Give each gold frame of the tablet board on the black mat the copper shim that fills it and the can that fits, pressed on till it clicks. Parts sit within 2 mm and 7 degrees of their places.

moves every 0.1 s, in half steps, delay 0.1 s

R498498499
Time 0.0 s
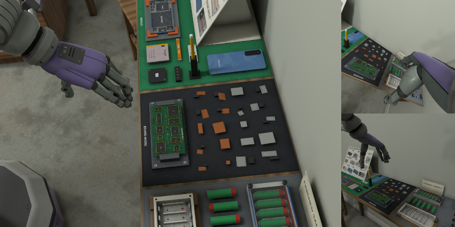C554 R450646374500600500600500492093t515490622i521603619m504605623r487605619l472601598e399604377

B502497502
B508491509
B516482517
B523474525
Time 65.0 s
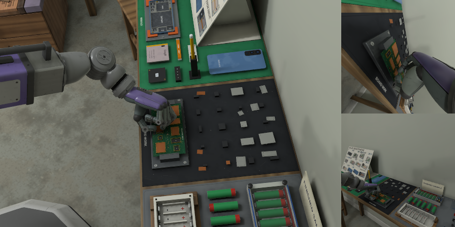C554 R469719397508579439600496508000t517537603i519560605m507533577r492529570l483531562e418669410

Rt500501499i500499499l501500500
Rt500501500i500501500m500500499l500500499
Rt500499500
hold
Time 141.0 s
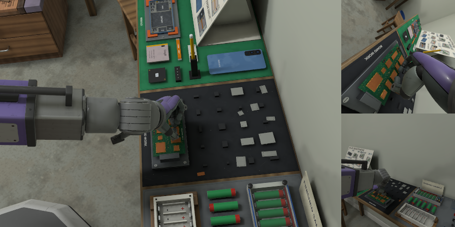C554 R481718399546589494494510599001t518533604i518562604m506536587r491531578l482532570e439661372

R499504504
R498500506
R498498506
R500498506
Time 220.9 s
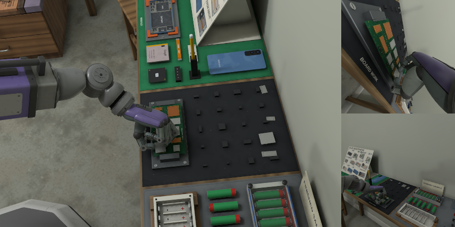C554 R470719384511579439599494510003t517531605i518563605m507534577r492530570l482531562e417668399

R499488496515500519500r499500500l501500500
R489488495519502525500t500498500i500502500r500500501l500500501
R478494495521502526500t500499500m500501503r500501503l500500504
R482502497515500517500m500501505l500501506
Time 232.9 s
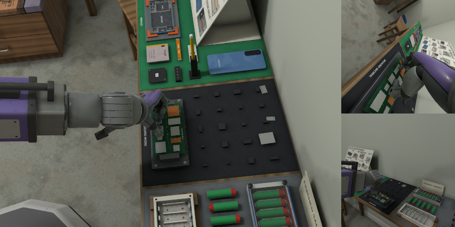C554 R471717403547588495490511599016t517524604i517574609m506536587r491531578l481532570e430660375

R559492487506498494500i501497497
R583496482508498494500
R599498479506498494500
R605498478506500494500i500499499
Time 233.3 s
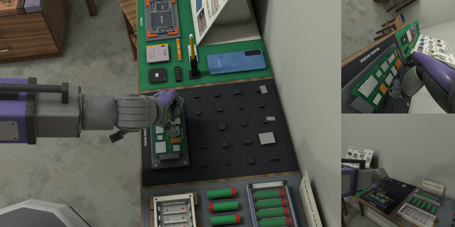C554 R485715401551586499488508599015t517524604i517572606m506536587r491531578l481532570e445661371

R605498478507500492500
R603500478507498492500
R603500478506498494500
R603498478506500494500
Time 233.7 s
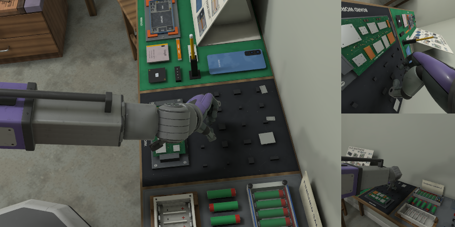C554 R506715397554584503488504599014t517524604i517571605m506536587r491531578l481532570e461663367

R601498479507500492500
R603500480509500492500
R590504480508498494500
R566508485506498494500
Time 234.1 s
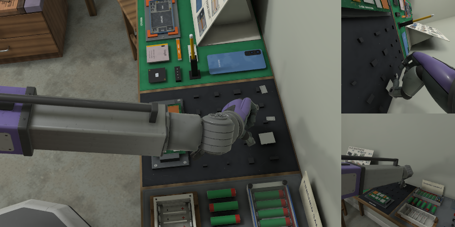C554 R529715394558581508487499599014t517524604i517571605m506536587r491531578l481532570e482666362

R538508491504500493500
R516506497
R501502498
hold
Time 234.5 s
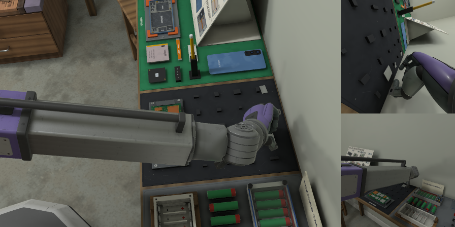C554 R539717392560579511486497599014t517524604i517571605m506536587r491531578l481532570e491670359

hold
R498498499
hold
R498504499
R498516499
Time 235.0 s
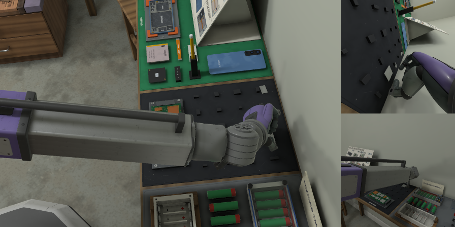C554 R539718392561579511487497599014t517524604i517571605m506536587r491531578l481532570e490670359

R498522499
R498524499
R498518499
R498512499
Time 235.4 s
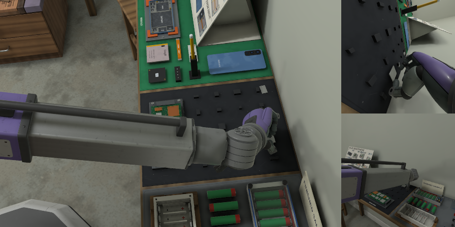C554 R538723392561579511487497599014t517524604i517571605m506536587r491531578l481532570e491675359

R498506499
hold
hold
hold
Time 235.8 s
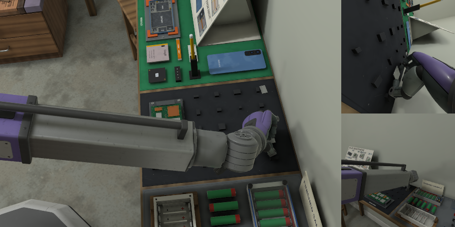C554 R538724392561579511487497599014t517524604i517571605m506536587r491531578l481532570e491676359

Rt500503500i500497500
Rt500505500i500495500
hold
Rt500503500i500495500
Rt500497500i501495499
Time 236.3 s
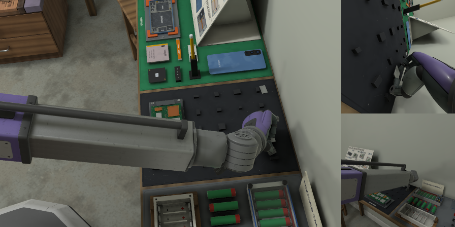C554 R538724392561579511487497599008t517528604i518567605m506536587r491531578l481532570e491676359

Rt500499500i500498499m500500499l501500500
Rt500502499i500497498m500499496r500499496l501499497
Rm500498496l502499496
Rt501503499i501496499m500498496r500499496
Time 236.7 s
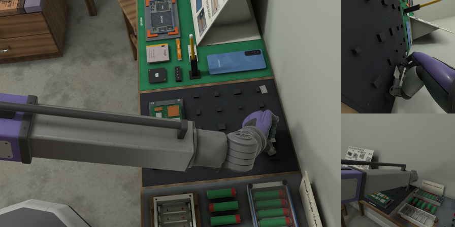C554 R538724392561579511487497599008t517528604i518566605m506535584r491531576l482531567e491676359

R498496499i501495498m500498496r500499496l501499496
R500492500m500498496r500499496
R500490500m500499496r500499496l501500497
R496480499502502501500m500500497r500499496
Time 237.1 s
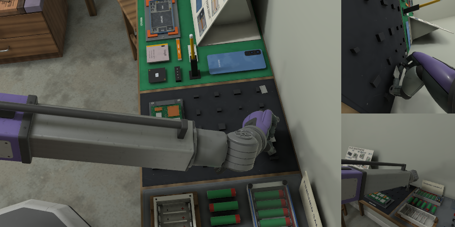C554 R539723392561579511487497599007t518528604i518566605m506533580r492529572l483531564e491675359

R494466500502506501500
R487460502500516500500t499503498m500500498r500500497l501500499
R477464507500528500500
R464474514501536498500
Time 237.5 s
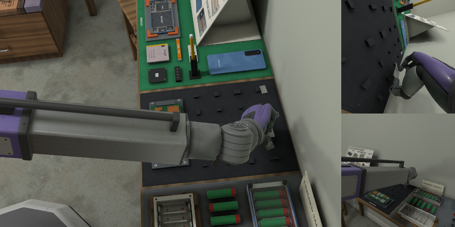C554 R536716392561579504498496600007t518528604i518566605m506533576r492529569l483531561e485669362

R452486519501538498500
R446496519500538500500
R445498521500538500500
R443500522500540500500
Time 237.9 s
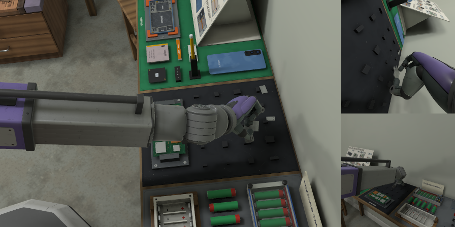C554 R526715396560579487526496596007t517528604i518566605m506533576r492529569l483531561e467667372

R443498522500538500500
R445498521501538498500
R445498521500538500500
R445498523500538500500
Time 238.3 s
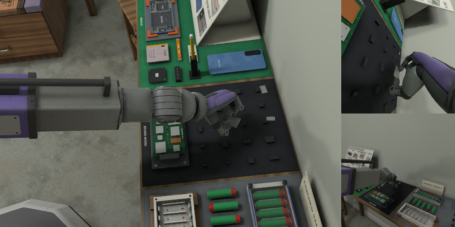C554 R514715400554579471552496585007t517528604i518566605m506533576r492529569l483531561e451666384

R445498523500538500500
R445498521500538500500
R446498519500540500500
R446498519501540498500
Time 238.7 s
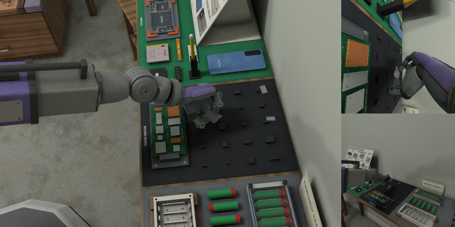C554 R503715403545579459571496570007t517528604i518566605m506533576r492529569l483531561e442666393

R448498519501540498500
R446498519500540500500
R446496519500540500500
R446498519501538498500
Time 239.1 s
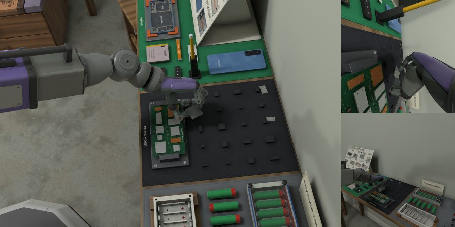C554 R490715408531579447590494544007t517528604i518566605m506533576r492529569l483531561e430666409

R446502519500538500500
R453504517500540500500
R465506512500540500500
R479510508499530502500
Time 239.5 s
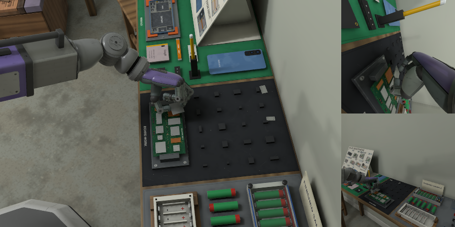C554 R479716411516579440598493517007t517528604i518566605m506533576r492529569l483531561e425667420

R491512503499516502500
R498512499
R501508498
R501504498
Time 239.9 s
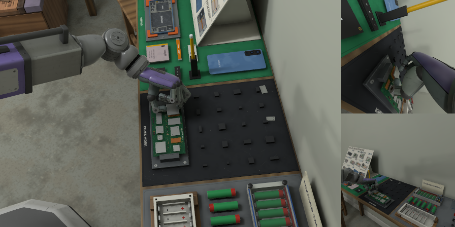C554 R478718412511578439599494510007t517528604i518566605m506533576r492529569l483531561e426669423

hold
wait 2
R499500497t500501499i501498499
R499502497501500503500t501500500i500499500r500500499l499500500
R501494498509500511500t500499500i500501500r500500499l499500500
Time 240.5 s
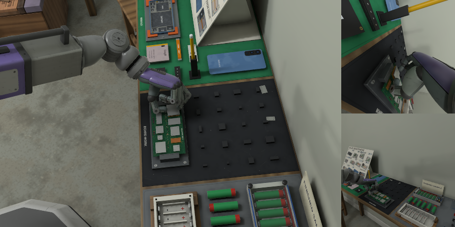C554 R478719412511579439599494510007t517528604i518566605m506533576r492529569l483531561e426670423

R499486496517500520500r500500501l501500500
R485486493519500525500t499498500i499502500r500500501l501500500
R473492494521500526500m500501505r500501503l500501502
R478502495514500517500m500502508r499502505l500500503
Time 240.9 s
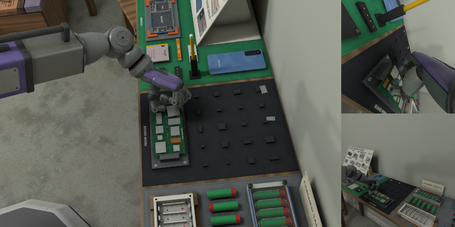C554 R476717412499586448599508510009t517526604i517568606m506533576r492529570l483531561e429662418

R490508497m500501503l500500506
R498514499m500501503r500501505l500501508
R500518500m500501503r500501503l500501503
R498522499r500500502l500501502
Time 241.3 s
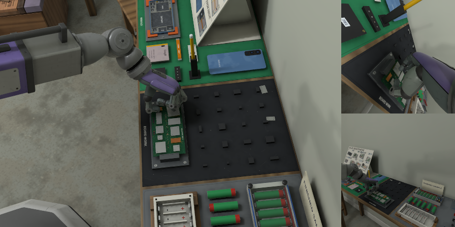C554 R474718411495588452599512511010t517526604i517568605m507534582r491531575l482531567e429662417

R498526499i500502502m500501503l500501502
hold
Ri499503504
Ri499504506
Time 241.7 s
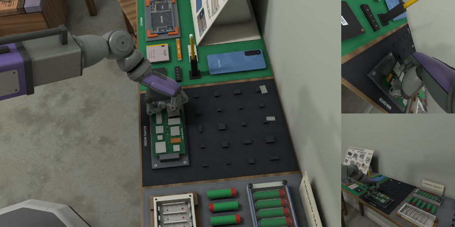C554 R474719411496588453599510510010t517526604i518567602m507535586r491531578l482532569e429663416

hold
Ri499505507
R495526503
R495530503i498506507
R497530501498500506500
Ri498506508
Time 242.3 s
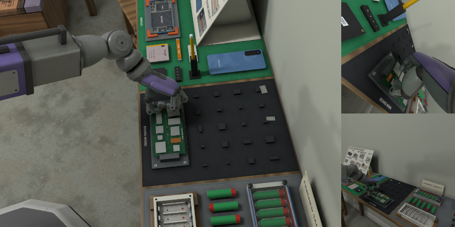C554 R474719411496588453599509510010t517526604i518567603m507536586r491531578l482532569e429663416

Ri498507508
Ri498508509
Ri498509508
hold
R496528501
R496510501i498510508
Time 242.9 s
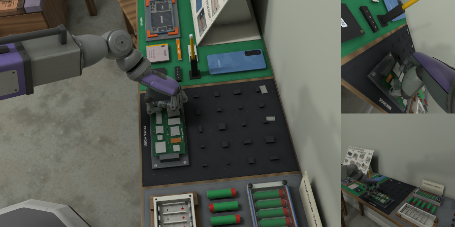C554 R474719411496588453599509510010t517526604i518566604m507536586r491531578l482532569e429663417

R496492501i498510507
R498486499
R501486496
R501486496i501499498
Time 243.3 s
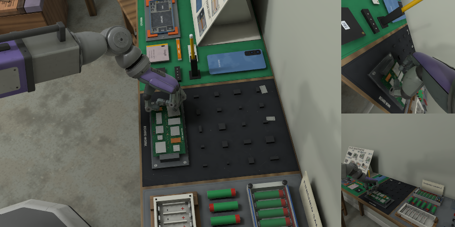C554 R473717412495588453599511510014t517526604i516575611m507536586r491531578l482532569e429661417

R501488498i501494495l500500501
Ri501494495m500501501
R499502497
hold
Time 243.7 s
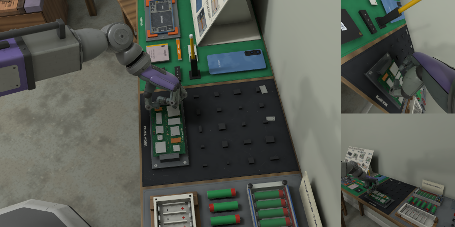C554 R474715412494588452599512510013t517526604i517571607m507536586r491531578l482532570e429659417

hold
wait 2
R500500500
hold
R501500498
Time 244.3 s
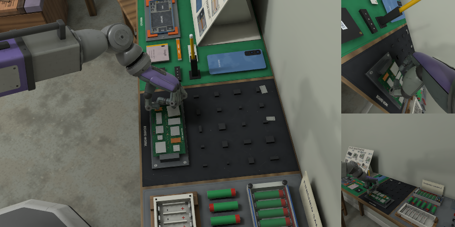C554 R474715412494588452599512510012t517526604i517570606m507536587r491531578l482532570e429659417

hold
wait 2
R514502494500504500500
R529506488500508500500
R527510487
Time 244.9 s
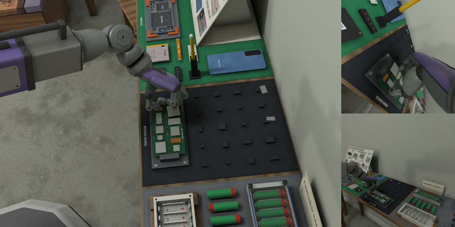C554 R476716411493588452599512508012t517526604i517570606m507536587r491531578l482532570e433660417

R514512490
R504510495
R501506498
R497502497
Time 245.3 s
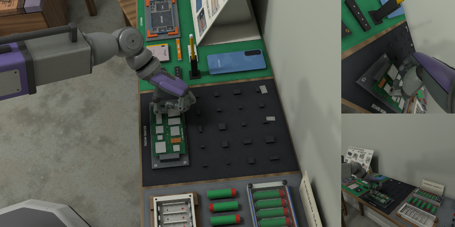C554 R479718410492587452599513507012t517526604i517570606m507536587r491531578l482532570e435662416

R495500494
R494498494
R493498496
R495498496
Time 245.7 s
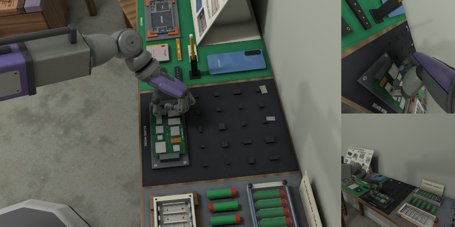C554 R478719409492588452599512507012t517526604i517570606m507536587r491531578l482532570e434662416

R499498497
R501494498
R497492501
R484490510
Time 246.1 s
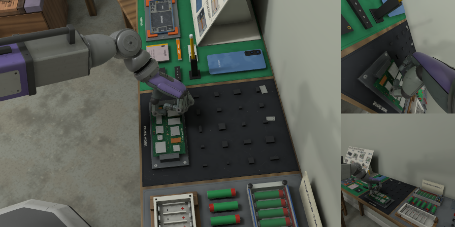C554 R478718409492587452599512507012t517526604i517570606m507536587r491531578l482532570e433661416

R471492518
R477496514
hold
R498500499
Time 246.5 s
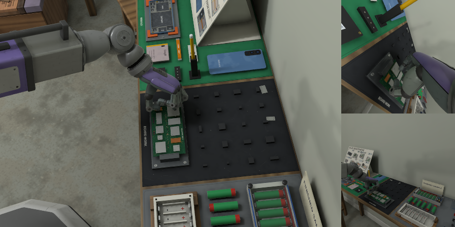C554 R474717412493587452599512507012t517526604i517570606m507536587r491531578l482532570e430661418

hold
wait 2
R501500498
R501504498
R499510497
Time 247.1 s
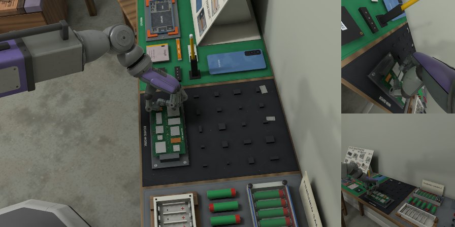C554 R474718412492587452599512507012t517526604i517570606m507536587r491531578l482532570e430661418

R499514497
R499518497
R499522497i500500501
R498524499
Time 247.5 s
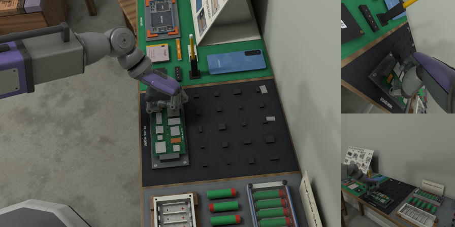C554 R474719412493588452599511507011t517526604i518568603m507536587r491531578l482532570e430663418

R496524501501500503500
R496522501i499502504
Ri499502505
Ri499502506
R496518501t501502500i499503505
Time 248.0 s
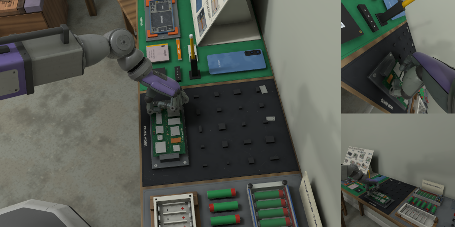C554 R474719411494588454599510506011t517526604i518568602m507536587r491531578l482532570e430663417

R496506501t501505500i500499503
R496492501i500498502
R496486499t500504500i500497501
R501482498497496501500i501495500
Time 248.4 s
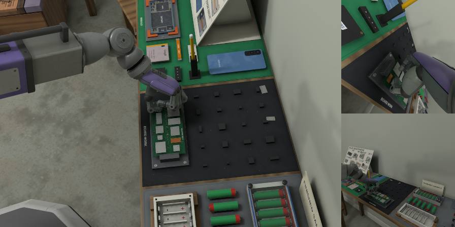C554 R473718412493588453599512507006t518531604i518566605m507536587r491531578l482532570e429661417

R514482496496484499500t500502500
R531488495497470497500t500502500
R549494492497462495500t500500499i500497499
R564498491497462495500t500505497i501492496m500499497r500499497l501500498
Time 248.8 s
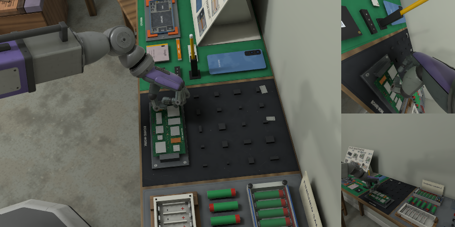C554 R480715411504587451596510525001t518533604i519562605m507536587r491531578l482532570e432660414

R570498490498462493500t500501500i500500499m499500500r500501500l500500501
R570498490498462493500i500502501r500501500
R568500490498460493500i499504502r500500501
R570500490499460491500
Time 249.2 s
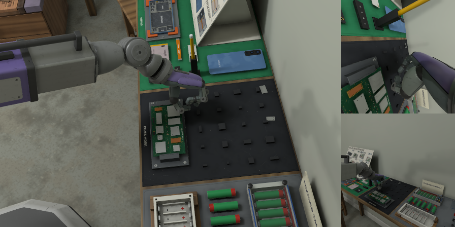C554 R496715410521585452586507550000t518534604i519561604m506536587r491532578l482532570e441661407

R571500489500460492500t500499500
R571498489500462492500
R570498490500462492500
R570498490502462492500
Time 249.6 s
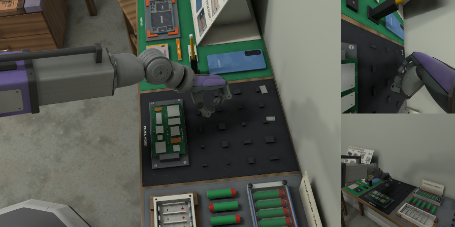C554 R512715409538583460569504573001t518534604i518562604m506537587r491531579l482532570e453663398

R568498490502462492500
R571498489502460492500
R571500489502462492500
R570500490502462492500
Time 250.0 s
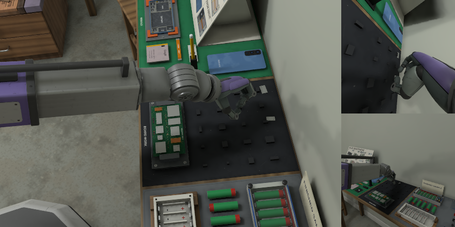C554 R525715408550582472549500587001t518534604i518562604m506537587r491531579l482532570e464665391

R568502492502460492500
R566504491504460493500
R555510492504462493500
R537514495504464493500
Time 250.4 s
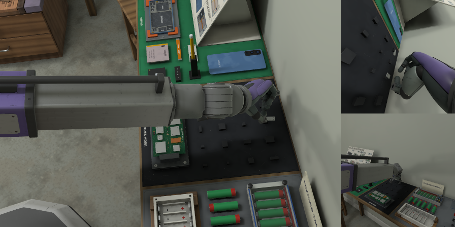C554 R540716407559580489522497597001t518534604i518562604m506537587r491531579l482532570e481668382

R518512497504476495500
R505508497501492498500
hold
hold
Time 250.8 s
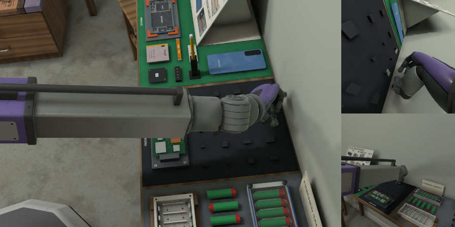C554 R544719407562578498509495599001t518534604i518562604m506537587r491531579l482532570e489672376

hold
hold
hold
R496496499
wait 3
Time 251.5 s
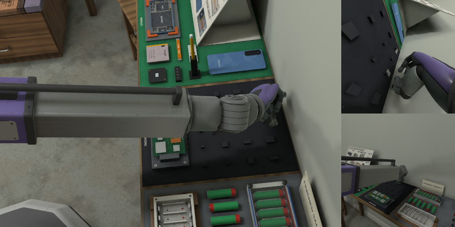C554 R544719407562578498509495599001t518534604i518562604m506537587r491531579l482532570e489672377

R498510499
R498522499
R498526499
R498522499
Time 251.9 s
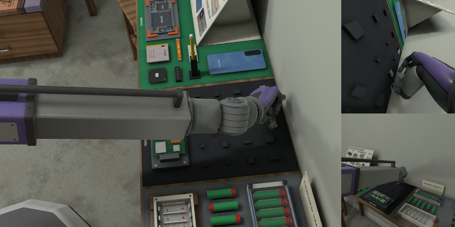C554 R544722407562578498509495599001t518534604i518562604m506537587r491531579l482532570e489674377

R499516497
R499508497
hold
R498502499
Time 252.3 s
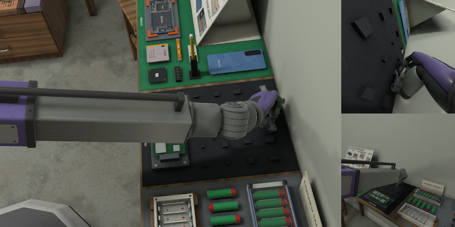C554 R544725407562578498509495599000t517534603i518562604m506537587r491531579l482532570e489677377

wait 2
Rt500503501i500497500
Rt501504501i501495499
hold
Rt501503500i501495499
Ri501495499
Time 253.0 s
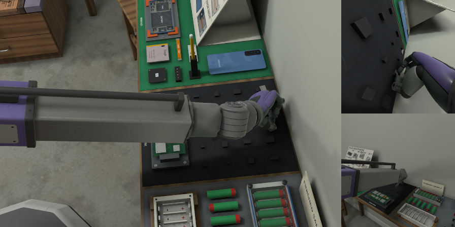C554 R544725407562578498509495599000t517537604i519558604m506536587r491531579l482532570e489677377

R500502500t501503500
Ri501495499
Rt500500498i500498498m501500499r500500498l501501500
Rt500501498i500496497m501498496r500499496l501500497
Rl502499496
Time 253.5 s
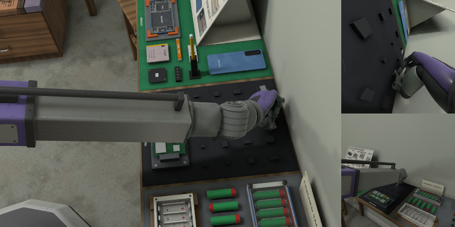C554 R544725407562578498509495599000t517538604i519557604m506536587r491531578l482532570e489677377

R499500497t501503499m500498496r500499496l501499496
R500498500m500498496r500499496l501499496
R500496500m500498496r500499496
R498492499m500499496r500499496l501500497
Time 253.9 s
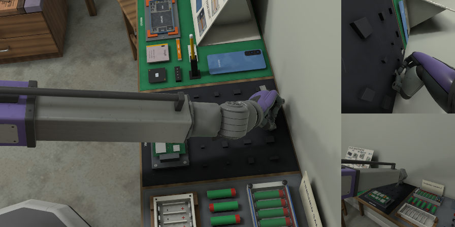C554 R544725407562578498509495599000t517537604i519557604m507534581r492530573l483531564e489677377

R496480499t500502499r500500496
R494460500500498500500i501497499l501501500
R479450500
R460454502500498500500r500500499l500500502
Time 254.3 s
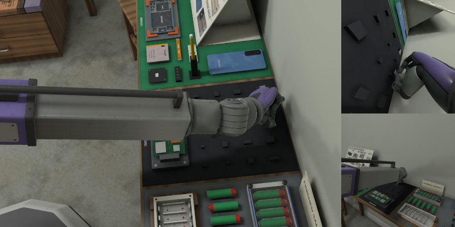C554 R543720407562578499508495600000t518537604i519557604m507533578r492530570l483531562e488671377

R437470507502498501500
R419486510502496501500
R407494511
R403498509500498500500
